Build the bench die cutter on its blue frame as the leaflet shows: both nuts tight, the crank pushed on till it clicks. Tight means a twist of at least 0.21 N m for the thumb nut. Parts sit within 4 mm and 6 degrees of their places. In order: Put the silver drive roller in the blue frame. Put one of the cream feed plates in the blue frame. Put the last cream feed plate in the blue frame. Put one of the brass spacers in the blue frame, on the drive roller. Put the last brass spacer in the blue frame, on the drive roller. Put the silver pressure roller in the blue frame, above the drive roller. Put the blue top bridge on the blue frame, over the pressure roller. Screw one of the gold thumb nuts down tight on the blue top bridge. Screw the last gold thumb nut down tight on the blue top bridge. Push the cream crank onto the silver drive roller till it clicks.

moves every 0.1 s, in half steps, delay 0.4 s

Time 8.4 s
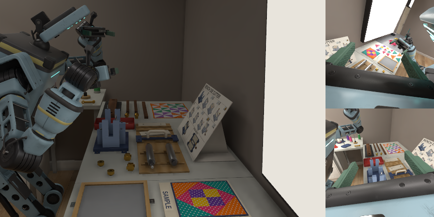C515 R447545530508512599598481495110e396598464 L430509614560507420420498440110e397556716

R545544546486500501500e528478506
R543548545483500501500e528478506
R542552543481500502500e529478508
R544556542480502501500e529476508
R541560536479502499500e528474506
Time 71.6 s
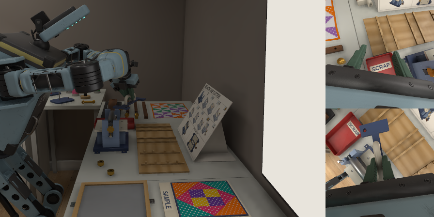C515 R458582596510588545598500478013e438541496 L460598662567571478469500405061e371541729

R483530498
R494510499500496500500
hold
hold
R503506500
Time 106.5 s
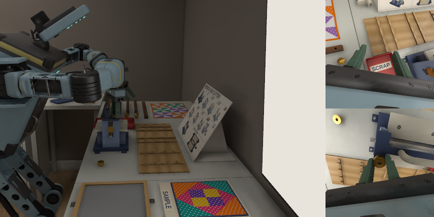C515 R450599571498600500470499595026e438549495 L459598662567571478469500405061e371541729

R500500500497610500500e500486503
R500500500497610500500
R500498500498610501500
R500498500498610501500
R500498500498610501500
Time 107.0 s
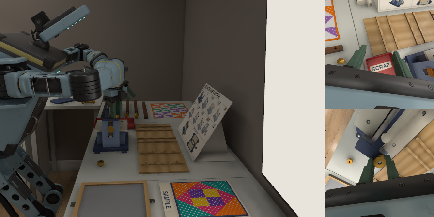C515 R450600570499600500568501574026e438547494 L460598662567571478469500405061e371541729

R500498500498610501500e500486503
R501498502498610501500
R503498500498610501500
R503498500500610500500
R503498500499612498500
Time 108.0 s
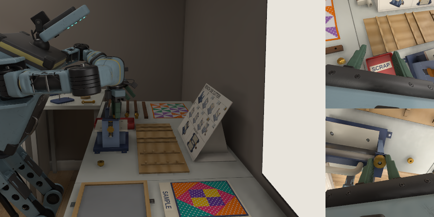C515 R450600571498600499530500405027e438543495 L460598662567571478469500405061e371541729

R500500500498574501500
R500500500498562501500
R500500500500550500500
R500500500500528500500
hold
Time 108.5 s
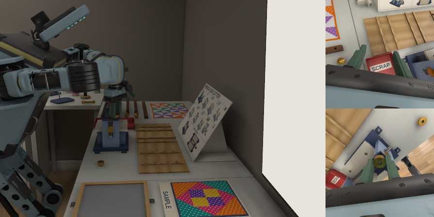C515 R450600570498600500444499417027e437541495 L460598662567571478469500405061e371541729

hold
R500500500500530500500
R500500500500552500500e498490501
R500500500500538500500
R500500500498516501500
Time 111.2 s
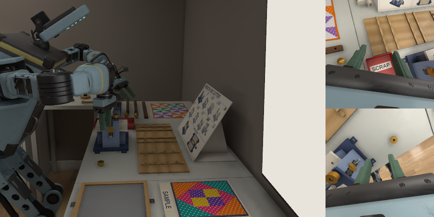C515 R442607539500600500485500401040e417549464 L459598662567571478469500405061e371541729

R498528494499484498500
hold
hold
R500500500
R500504500
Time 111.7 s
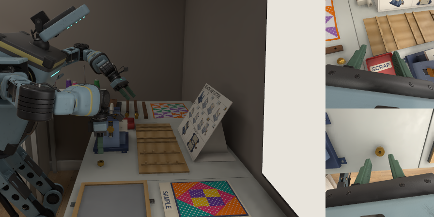C515 R440625529500600500529500404040e411555459 L460598662567571478469500405061e371541729

R501524502
R501544504
R500554503
R500550500
R502534499e505506503
R500518500
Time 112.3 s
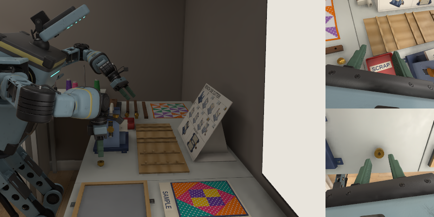C515 R440629529500600500530500405040e412558459 L459598662567571478469500405061e371541729

R500506500
hold
hold
R500500500500500500460
hold
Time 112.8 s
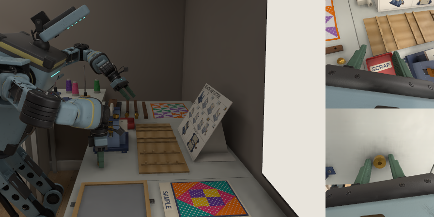C515 R440638529500600500530500405040e413560461 L460598662567571478469500405061e371541729

hold
hold
hold
hold
R501472504500488500500
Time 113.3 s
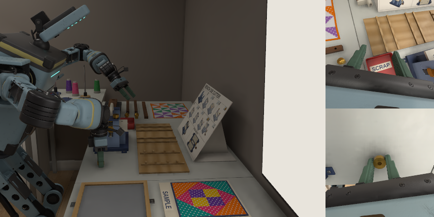C515 R440639529500600500530500405026e413560460 L460598662567571478469500405061e371541729

R499444511500472500500
R497424528500450500500
R498416545500432500500
R498416558500418500500e540460537
R496422562498412501500e545458544
R495428565500410500500e544462549
R495436565500408500500e541468549
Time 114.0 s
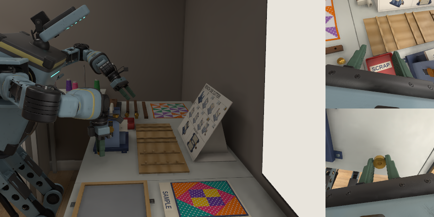C515 R439621537500600500568500427026e416555463 L459598662567571478469500405061e371541729

R495440565500408500500e540468553
R495444565500408500500e538472557
R495448565500408500500e536476561
R497452567500408500500e533476561
R497454567500410500500e530476563
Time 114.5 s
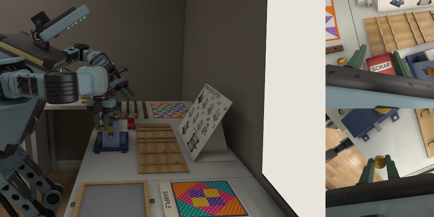C515 R438604553500600500600500496026e428544476 L460598662567571478469500405061e371541729

R495454568502410499500e527478566
R495458568502408499500e524484565
R494460569500408500500e524490568
R496462572500408500500e519488575
R494466576500408500500
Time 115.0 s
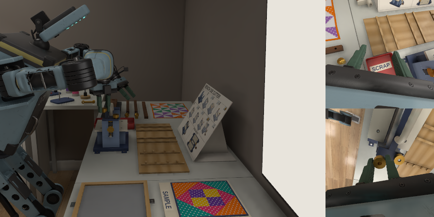C515 R437590571500600501567500574026e436537494 L460598662567571478469500405061e371541729

R494470579500408500500
R493476585500408500500
R495488591500410500500
R495504593500410500500e501504594
R494536582500414500500
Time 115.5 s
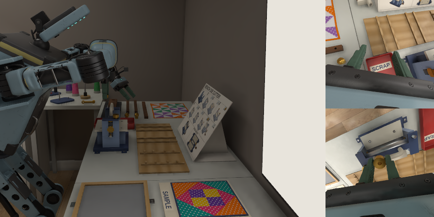C515 R435580592499600501485499599026e441535515 L460598662567571478469500405061e371541729

R495562565502422499500
R499566537502440499500
R500556513502458499500
R501532502500480500500
R500510500500494500500
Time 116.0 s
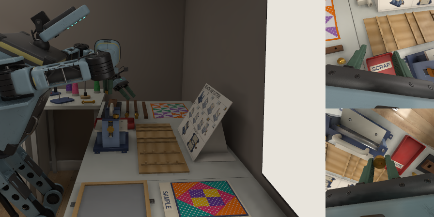C515 R434586614498600499417499556026e442540538 L459598663567571478469500405061e371541729

hold
hold
R497502490500502500500
R493508482
R496510485500502500500
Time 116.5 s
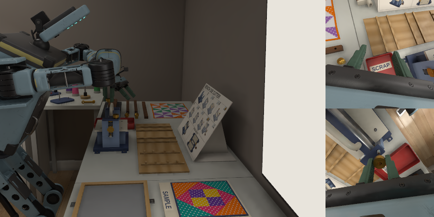C515 R434593616499600500408499539026e442545540 L460598662567571478469500405061e371541729

R498508494
R500508500
R501510502
R500514500
R497518500
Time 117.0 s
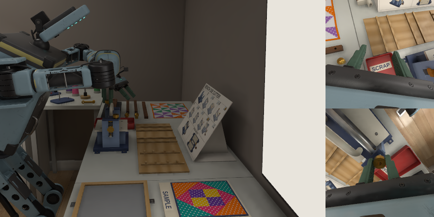C515 R433595614499600500408499540026e443546537 L460598662567571478469500405061e371541729

R500512500
R500504500
hold
hold
R500498500500546500500
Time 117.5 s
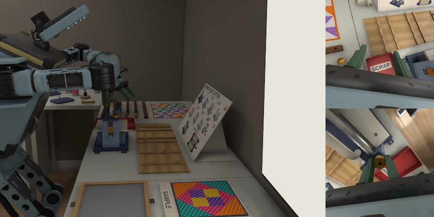C515 R433599614499600500408499540026e443548537 L460598662567571478469500405061e371541729

R500498500500592500500
R500498500500606500500
R500498500499606498500
R500498500499608498500e498484501
R500498500500608500500
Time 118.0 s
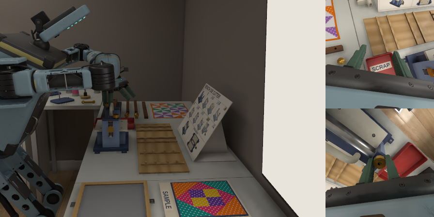C515 R433599614499600500427499569026e443548537 L460598662567571478469500405061e371541729

R500498500500606500500
R501498502499608498500
R501498502498608501500
R501498502500608500500
R501498502499608498500e498486501
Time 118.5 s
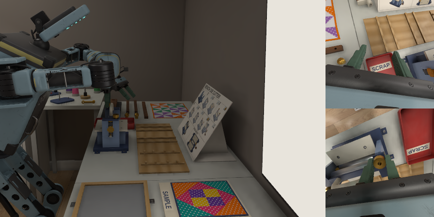C515 R433599614499600500521500598026e443545537 L460598662567571478469500405061e371541729

R501498502497608500500
R503498500500608500500
R503498500500608500500e497482500
R503498500500608500500
R503498500500610500500
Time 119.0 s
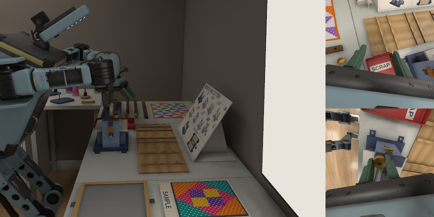C515 R433599614499600499594501533026e443543538 L459598662567571478469500405061e371541729

R503498500499610498500
R503498500499608498500
R503498500500608500500
R503498500500608500500
R503498500499606498500e495478504
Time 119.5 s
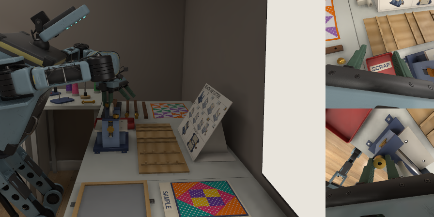C515 R433599614499600500570501428026e442539537 L459598662567571478469500405061e371541729

R503498500499608498500
R502498499500608500500
R502498499498608501500
R502498499497608500500
R502498499497600500500
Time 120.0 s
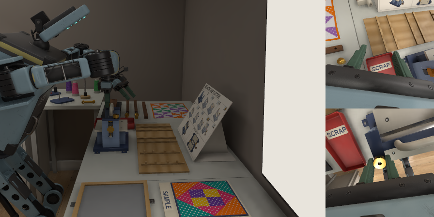C515 R432599614499600500485500401026e441535537 L459598662567571478469500405061e371541729

R502498499498562501500
R502498499500522500500
hold
hold
R500500500
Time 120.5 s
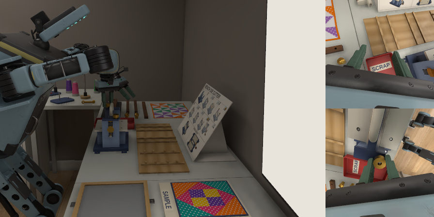C515 R433599614499600500414499448026e440531538 L459598662567571478469500405061e371541729

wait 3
R502500499500498500510
R502498499500490500509
R502498499500452500500
R502498499500412500500
R500500500500394500500
R500500500500390500500
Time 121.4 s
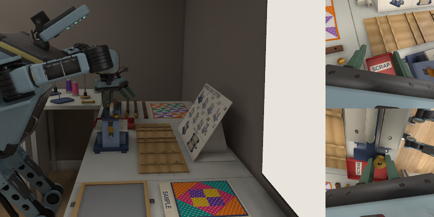C515 R433599614499600500414499449026e440531538 L459598662567571478469500405061e371541729

R501500502500388500500
R500500500500388500500
R498500501500388500500
R498500501500388500500e501508502
R500500500500390500500
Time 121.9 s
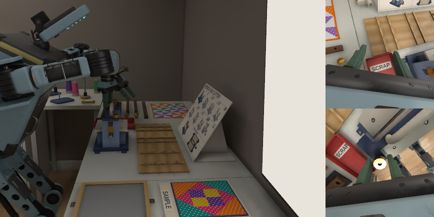C515 R433599614499600500495500400035e442537537 L460598662567571478469500405061e371541729

R500500500500390500500
R500502500501388502500
R500500500501388502500
R502500499500388500500
R500500500500388500500
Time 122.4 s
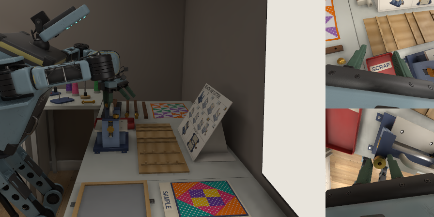C515 R433599614499600499578500438035e442540538 L460598662567571478469500405061e371541729

R498500501501388502500e502508499
R500500500501388502500
R500500500500388500500
R500500500500388500500
R500500500500388500500
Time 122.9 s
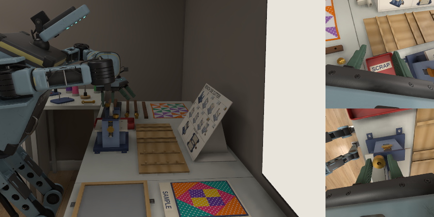C515 R433599614499600499592501539035e443544537 L460598662567571478469500405061e371541729

R500500500501388502500e500502497
R500500500501388502500
R500500500500390500500
R500500500500388500500
R500500500500388500500
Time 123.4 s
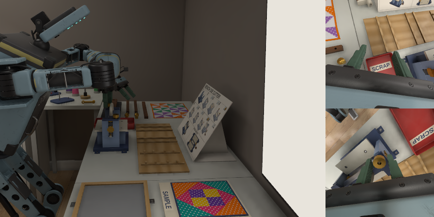C515 R433599614499600499499500600035e443546538 L460598662567571478469500405061e371541729

R500500500500390500500
R500500500501396502500
R500500500501430502500
R500500500500472500487
R500500500500496500500
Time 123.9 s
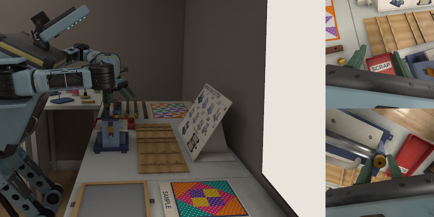C515 R433599614499600499418500557035e443548538 L460598662567571478469500405061e371541729

R500500500500512500500
R502500499499554498500
R502500499499594498500e499486498
R502500499499610498493
R502500499499612498504
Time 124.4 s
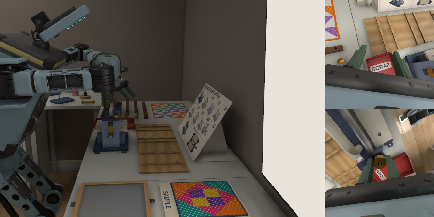C515 R433599614498600500402499522027e443549538 L459598662567571478469500405061e371541729

R502500499499614498500
R502500499499612498500
R502500499499612498500
R502500499499612498500
R502500499499612498500e498484501
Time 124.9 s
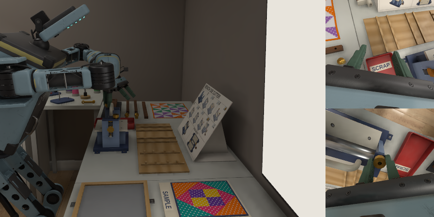C515 R433599614499600500455500589027e443547537 L459598662567571478469500405061e371541729

R502500499497614500500
R502500499498614501500
R503500500500612500500
R503500500499612498500
R503500500499614498500
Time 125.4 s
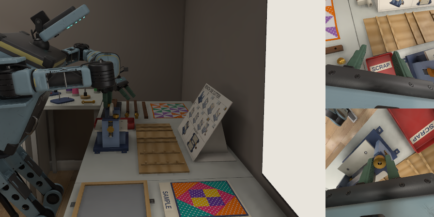C515 R433599614499600500557501582027e443544537 L459598662567571478469500405061e371541729

R503500500500614500500e497480502
R503500500500612500500
R503498500499612498500
R503498500499612498500
R503498500500612500500
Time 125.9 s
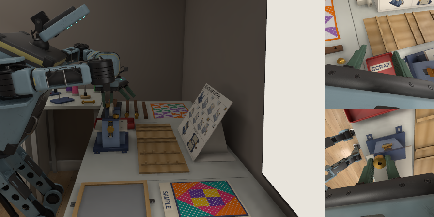C515 R433599614499600500599501489027e442541537 L459598662567571478469500405061e371541729

R503498500500614500500
R503498500499614498500
R503498500499612498500
R503498500498612501500
R503498500498612501500e496478501
